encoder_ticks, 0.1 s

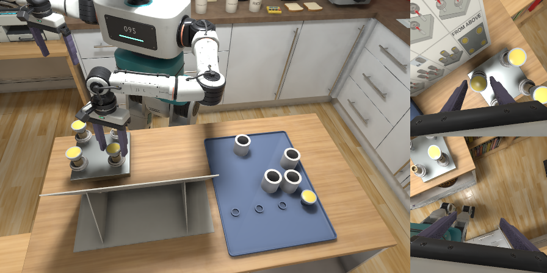R joints 110 69 -72 136 -56 109 -106, 259 -259 232, 0 0 -100, 0 -100 0, 128. L joints 91 28 -83 95 85 -95 70, 499 108 120, 12 1 -99, 7 -100 0, 66. Torso joints 368. Base. Camera 928 560 837, -63 -20 -75, -35 93 5
3304,2836,1233,3601,1407,3289,845,128,3084,2371,1099,3127,3016,970,2845,66,368,0,0,2048

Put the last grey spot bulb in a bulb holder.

3304,2836,1233,3601,1407,3288,845,128,3089,2370,1103,3126,3020,965,2845,66,368,0,0,2048
